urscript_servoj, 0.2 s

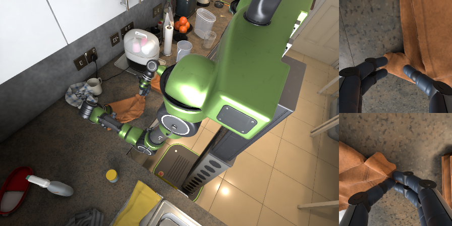R joints -7 1 101 39 -88 103, 493 -104 952, 9 1 -100, -9 -100 -1, 0, tips 0 -8 145, 12 3 146, -12 3 146. L joints 7 12 87 41 -106 87, 528 203 950, -1 0 -100, -11 -99 1, 26, tips 0 22 145, 12 -22 146, -12 -21 146. Torso joints 774. Base. Camera 3 482 1903, 23 -49 -84, -84 -54 9
servoj([-0.1151, 0.0190, 1.7575, 0.6770, -1.5318, 1.8003]) # right
rq_move(255) # right
set_thumb([0.000, -0.008, 0.145]) # right
set_index([0.012, 0.003, 0.146]) # right
set_middle([-0.012, 0.003, 0.146]) # right
servoj([0.1167, 0.2059, 1.5271, 0.7122, -1.8425, 1.5107]) # left
rq_move(203) # left
set_thumb([0.000, 0.022, 0.145]) # left
set_index([0.012, -0.022, 0.146]) # left
set_middle([-0.012, -0.021, 0.146]) # left
set_torso([0.774])
set_base([0.000, 0.000, 0.0000])

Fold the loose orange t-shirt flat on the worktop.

set_thumb([0.000, 0.020, 0.127]) # right
set_index([0.012, -0.018, 0.134]) # right
set_middle([-0.012, -0.020, 0.133]) # right
servoj([0.1167, 0.1998, 1.4854, 0.7027, -1.8037, 1.4720]) # left
rq_move(196) # left
set_thumb([0.000, 0.024, 0.145]) # left
set_index([0.012, -0.023, 0.147]) # left
set_middle([-0.012, -0.023, 0.147]) # left
set_base([0.000, 0.000, -0.0002])
